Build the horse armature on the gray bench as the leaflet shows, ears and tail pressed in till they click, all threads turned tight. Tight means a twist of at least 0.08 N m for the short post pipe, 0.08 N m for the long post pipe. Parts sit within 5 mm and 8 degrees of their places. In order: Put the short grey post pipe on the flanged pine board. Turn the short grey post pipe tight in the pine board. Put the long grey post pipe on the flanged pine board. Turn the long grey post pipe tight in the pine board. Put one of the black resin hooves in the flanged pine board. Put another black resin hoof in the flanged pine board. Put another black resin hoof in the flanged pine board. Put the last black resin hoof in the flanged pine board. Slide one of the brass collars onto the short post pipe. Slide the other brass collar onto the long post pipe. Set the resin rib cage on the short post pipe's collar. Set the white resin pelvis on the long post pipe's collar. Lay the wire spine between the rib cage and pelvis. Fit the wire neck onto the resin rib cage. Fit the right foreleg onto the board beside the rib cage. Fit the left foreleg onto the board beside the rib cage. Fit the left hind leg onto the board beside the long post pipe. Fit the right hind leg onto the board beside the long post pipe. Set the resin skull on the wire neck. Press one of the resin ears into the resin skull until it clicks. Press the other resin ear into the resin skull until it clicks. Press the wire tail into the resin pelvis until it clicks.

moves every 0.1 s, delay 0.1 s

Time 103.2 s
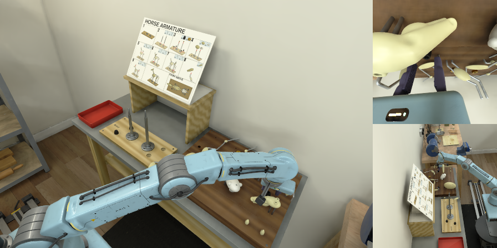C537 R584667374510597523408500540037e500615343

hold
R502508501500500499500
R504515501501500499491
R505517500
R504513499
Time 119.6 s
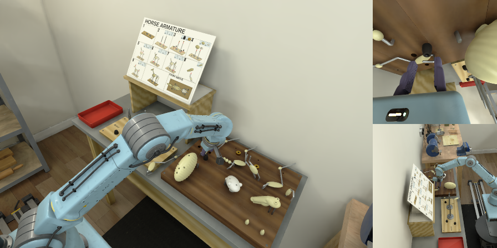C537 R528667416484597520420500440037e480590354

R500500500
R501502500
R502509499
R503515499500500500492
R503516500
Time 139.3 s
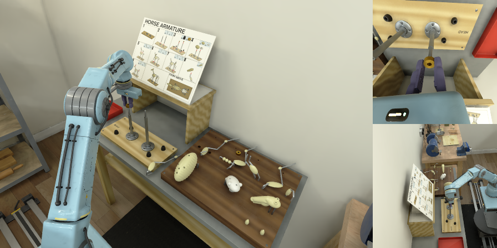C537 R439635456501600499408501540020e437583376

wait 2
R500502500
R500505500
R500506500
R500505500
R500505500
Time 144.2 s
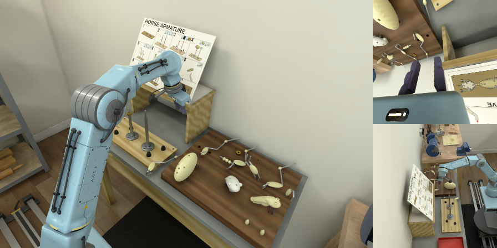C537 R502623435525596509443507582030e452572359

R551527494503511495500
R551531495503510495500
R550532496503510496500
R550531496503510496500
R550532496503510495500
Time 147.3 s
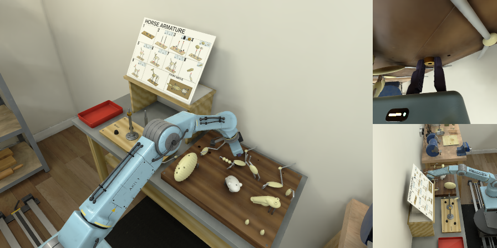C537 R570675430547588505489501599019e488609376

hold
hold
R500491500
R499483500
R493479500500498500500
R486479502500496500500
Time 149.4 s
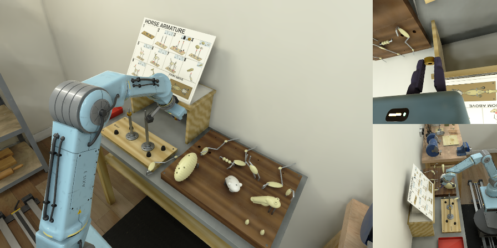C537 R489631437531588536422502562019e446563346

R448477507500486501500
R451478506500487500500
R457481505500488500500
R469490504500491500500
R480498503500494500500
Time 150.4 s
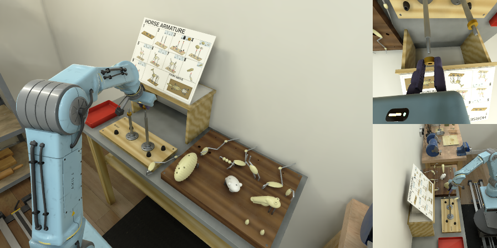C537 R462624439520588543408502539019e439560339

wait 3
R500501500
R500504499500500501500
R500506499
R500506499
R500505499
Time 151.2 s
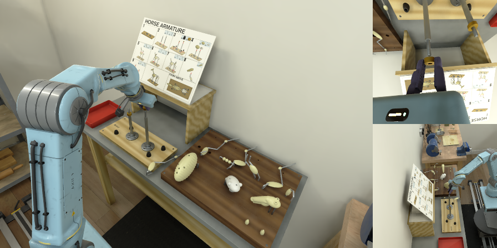C537 R462625439519588543408501539019e440560339

R500505500
R500505500
R500506500
R500506500
R500506500
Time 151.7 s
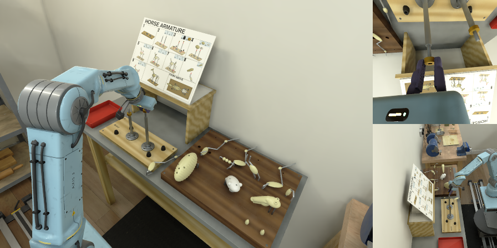C537 R462629438519588543408501539019e440560340

R500505500
R500505500
R500505500
R500505500
R500505500
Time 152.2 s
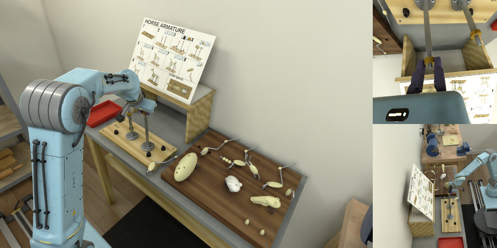C537 R462631438519588543408501539019e440561341

R500506500
R500506500
R500505500
R500505500
R500506500
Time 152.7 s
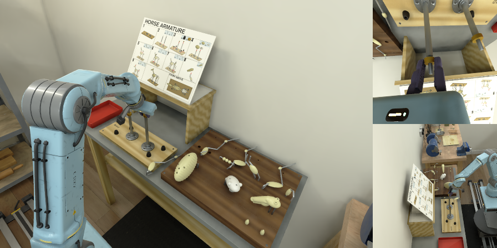C537 R462634438519588543408501539019e440561342

R500505500
hold
hold
R500500500500500500500
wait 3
R500500500500500500511
hold
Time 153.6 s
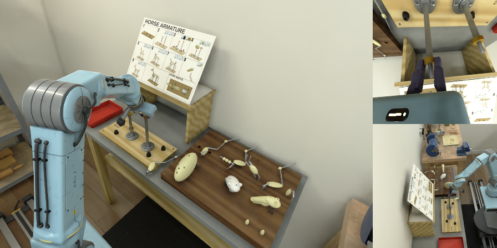C537 R462635438519588543408501539019e440561342

hold
hold
R500499500
R499494501
R498487501
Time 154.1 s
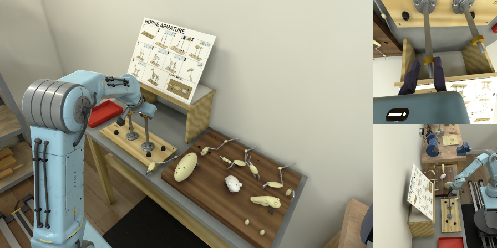C537 R461635438519588543408501539030e440561342

R499478500
R502474497499500500500
R506480492499501501500
R512489485498503501500
R521496474497505500500
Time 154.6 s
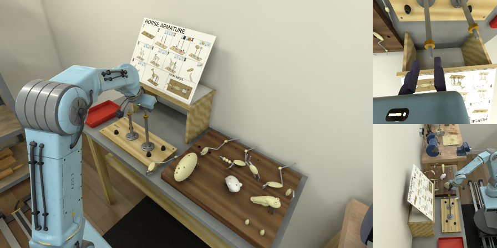C537 R462625437519589542408501540030e440560338

R529500464496506500508
R534506456495507501500
R537514453495508501517
R535523454495507500500
R532531458495506500515
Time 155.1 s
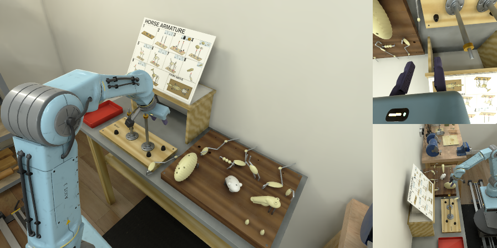C537 R481629415524592532414504552047e442556327

R530535462496506501500
R528537465496506501515
R523535472497505500500
R518530482498504500503
R513525491
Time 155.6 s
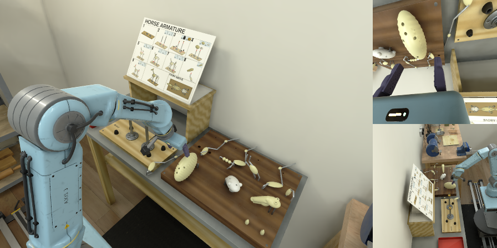C537 R496647398525594524420507560070e446557329

R508519499499501500500
R503510500
R501503500
R500500500
hold
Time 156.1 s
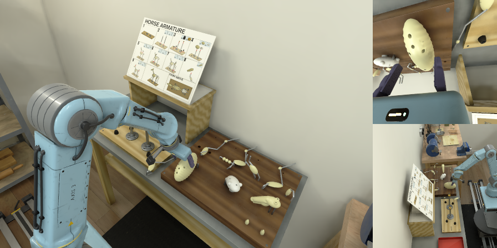C537 R499654397526594522421507561071e449559332

hold
hold
hold
R499500501
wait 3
R503509501500500499500
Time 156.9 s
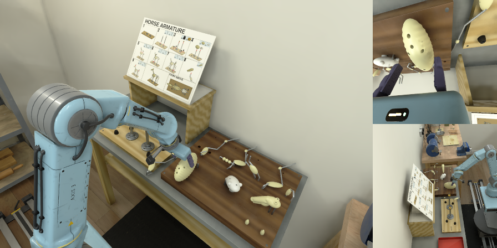C537 R499654397526594522421507561071e449559332

R506518503499500499500
R509525505499501499500
R510526505499501499495
R508522503
R506515501500500499500
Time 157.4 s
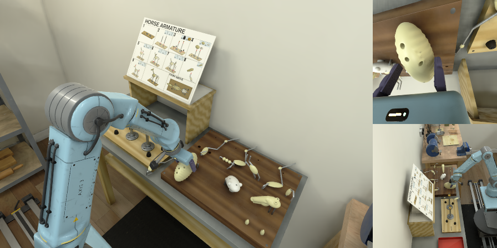C537 R502665399527594520421509561066e454563341

R504507500
hold
hold
R499500500500500500460
R500500500500500500460
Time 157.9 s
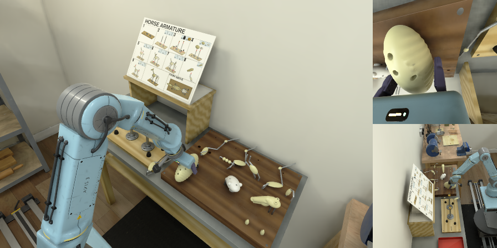C537 R504667400528594521422510561066e454564343

R500500500500500500460
R500500500500500500460
R500500500500500500490
R500500500500500500490
R500500500500500500490
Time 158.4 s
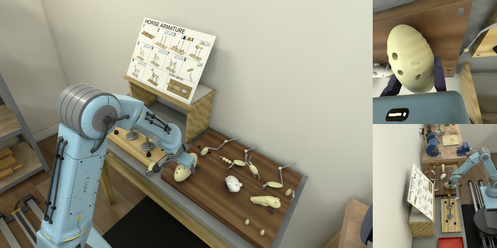C537 R504667399528594520422510561057e454564343

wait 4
R500491500
R500481500
R500472500
R498468501500501500500
R493470504500504501500
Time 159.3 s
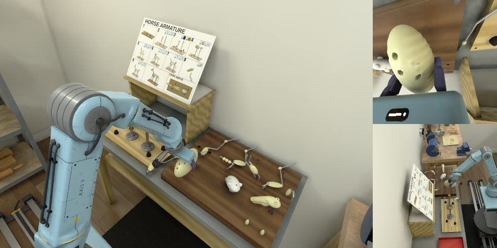C537 R504659399528594520422510562057e452562339

R487472508500508502500
R478471515500513503500
R469465520501518504500
R463461523501521505500
R462460523501523505500
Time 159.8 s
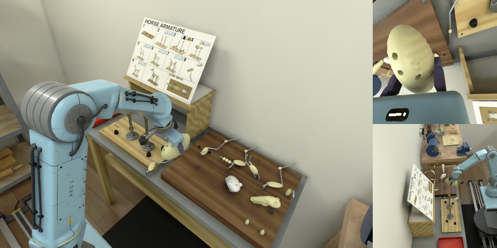C537 R492642406527595515438505579057e445559334

R461460525501524506500
R461461527501524506500
R461465533501526507500
R461472538501528507500
R462480545501529507500
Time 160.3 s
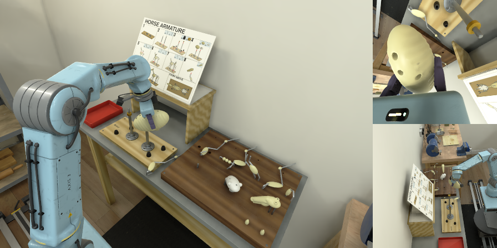C537 R471621420520598505481499598057e439560339

R464488550501529507500
R469498552501529508500
R473503551502528507500
R476506548502525506500
R479505542501521506500
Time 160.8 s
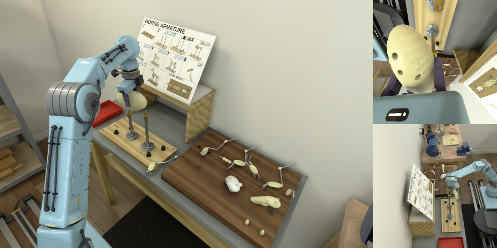C537 R451618448508600499539498592057e434577370

R484506536501518505500
R487509529501515504500
R490512520501510503500
R495515511500506502500
R499513504500503501500
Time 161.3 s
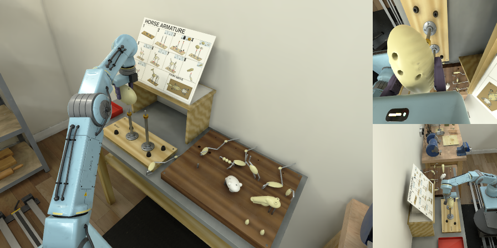C537 R444623462501600499561501579057e434593384

R500506501
hold
hold
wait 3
R500500499
hold
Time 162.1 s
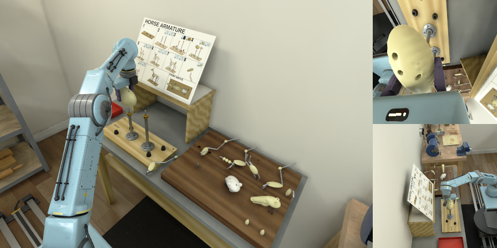C537 R444625462501600499561500579057e434592384

R500499499
hold
hold
R500500499499500501500
R500501499499499502500
R501502500499499502500
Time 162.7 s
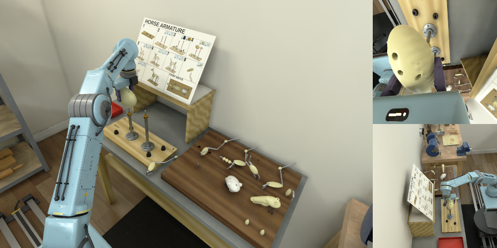C537 R444626462499600498561502579057e434593384

R501503499499500503500
R500504499499500503500
R500504499499499502500
R500503500
R500504500
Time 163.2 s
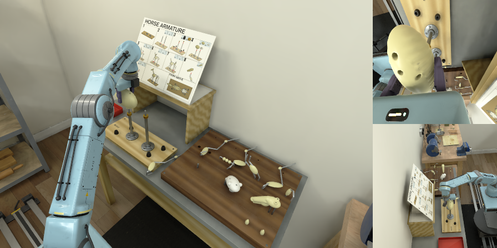C537 R444628462496600497560505580057e435593385

R500504499
R500505500
R500504500
R500504500
R500504500
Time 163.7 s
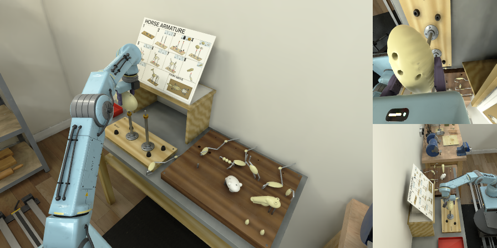C537 R444631462496600496560505580057e435593384

R500504500
R500504500
R500504500
R500504500
R500504500
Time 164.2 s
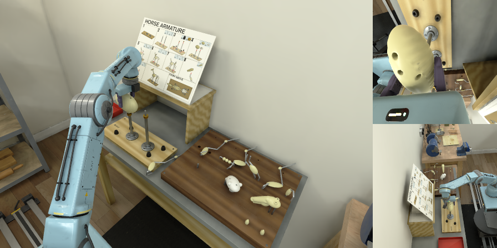C537 R444634462496600496560505580057e435592384

R500503500
hold
hold
R500502500500500500515
hold
hold
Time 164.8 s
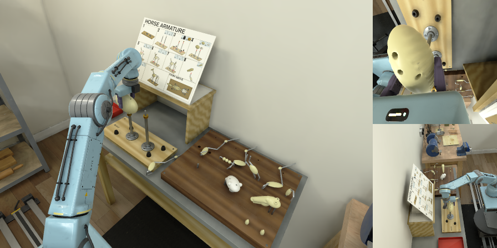C537 R444635462496600496560505580059e435592384

R500500500
hold
hold
R501498501
R502495503
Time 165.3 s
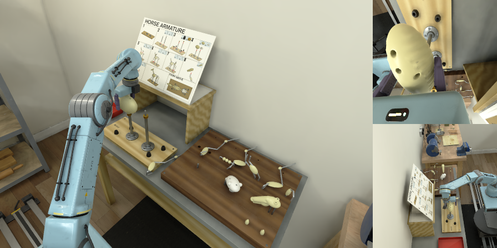C537 R444635462496600496560505580072e435592384

R503489503
R502478502
R502471501
R503473500500499500500
R506481497500497500500
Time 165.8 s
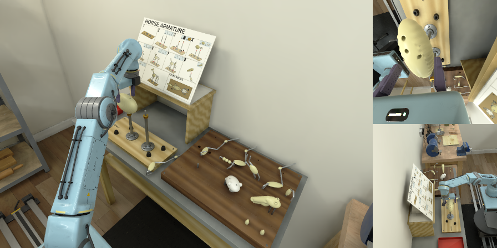C537 R445623463496600497559505580072e438599388

R511491492500494501500
R517500486500490502500
R523506480501485502500
R527509476501482502500
R533511472501478503500
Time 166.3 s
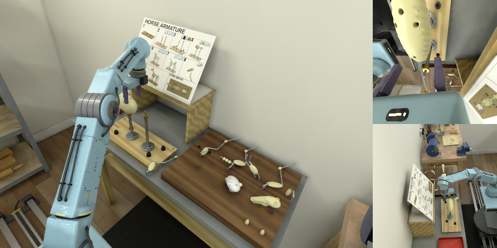C537 R456623455494600496540506592072e442587379

R540514467501474504500
R544515463501472504500
R543515463501472504500
R543515464501473504500
R545515462501472504500
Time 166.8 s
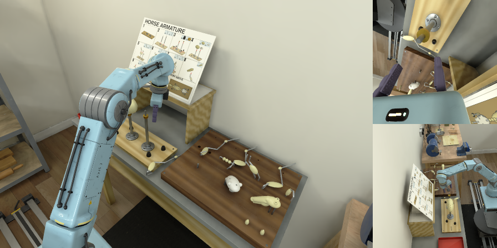C537 R480632437488599494488505599072e455577365

R544515463501472504500
R544515463501472504497
R544515463501472504500
R544516463500472504500
R544516463500472504500
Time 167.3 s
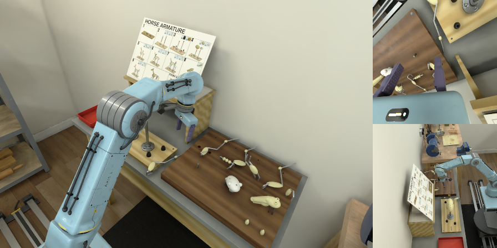C537 R505640417485598487439501579069e469576357

R544515463501472504500
R544515462502471504500
R544516463502472504500
R545516463501472504500
R544515464501472504500
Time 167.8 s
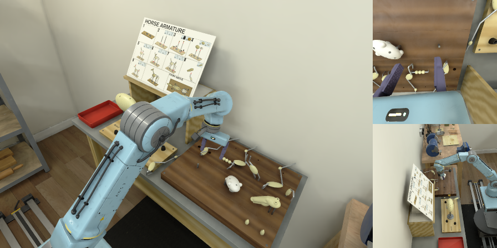C537 R527648400485597482409493541069e481579351

R541515465501473504497
R538514468501476503500
R528514475501481502500
R519515481501487502500
R510516488501493501500
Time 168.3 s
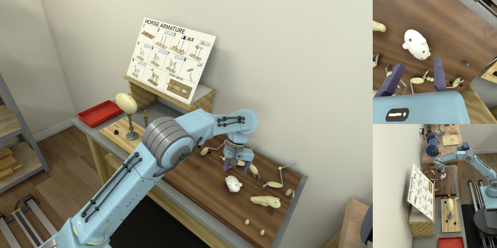C537 R548657383487596477401486497066e495586345

R503517492500497500500
R500511496
R500504499
hold
hold
hold
